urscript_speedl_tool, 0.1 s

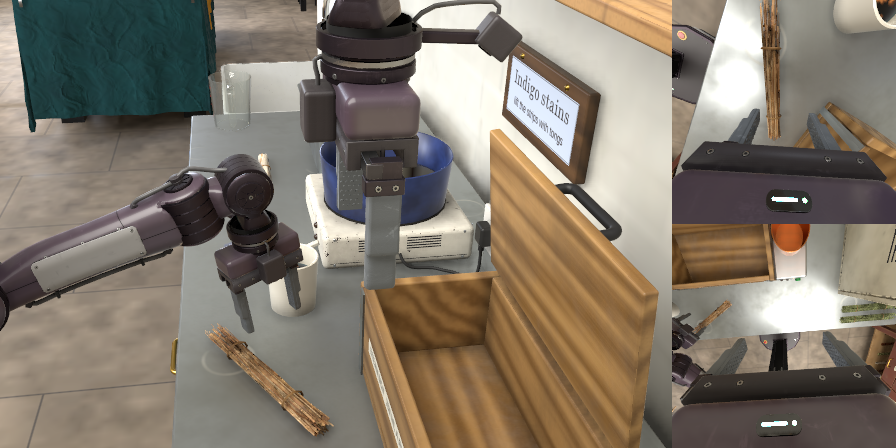R 22 263 482, 0 100 0, 15 0 -99, 110. L -90 612 873, 13 99 5, 82 -14 56, 68. Camera 749, 0 47 88, 100 -1 0

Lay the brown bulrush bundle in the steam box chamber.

speedl(in_tool([0.000, 0.000, 0.000, 0.00, 0.00, 0.00]), a=5) # right
rq_move(0) # right
speedl(in_tool([0.039, -0.045, 0.135, 0.37, 0.10, -0.23]), a=5) # left
rq_move(96) # left
